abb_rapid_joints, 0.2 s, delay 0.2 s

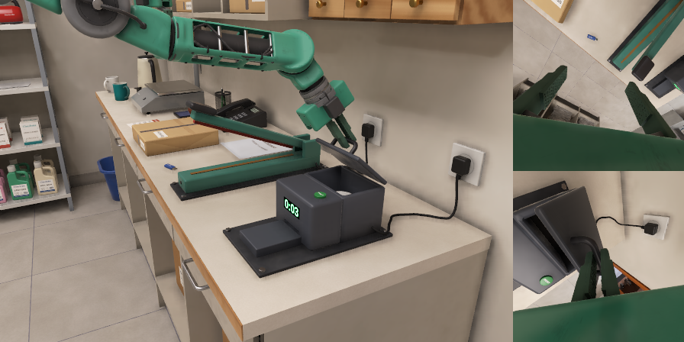R joints 27 17 32 31 152 57 83, 593 -579 1061, 39 -39 -84, 76 -37 53, 9. L joints -22 22 46 42 125 141 147, 549 18 1272, 0 0 -100, 0 -100 0, 104. Torso joints 616. Base. Camera -217 -979 1359, 71 59 -37, 63 -77 -2
T_ROB_R: MoveAbsJ [26.6,16.8,32.1,31.2,151.7,56.9,83.3], vmax, fine, tool0;
T_ROB_R: g_MoveTo 9.5;
T_ROB_L: MoveAbsJ [-21.6,21.5,46.4,41.8,125.0,141.5,146.6], vmax, fine, tool0;
T_ROB_L: g_MoveTo 104.0;
Set_torso [616.1];
Set_base [0.0,0.0,0.0];

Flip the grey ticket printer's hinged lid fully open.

T_ROB_R: MoveAbsJ [26.6,18.5,30.1,31.2,152.4,52.0,85.5], vmax, fine, tool0;
T_ROB_R: g_MoveTo 0.0;
T_ROB_L: MoveAbsJ [-21.6,21.6,46.4,41.7,125.0,141.5,146.6], vmax, fine, tool0;
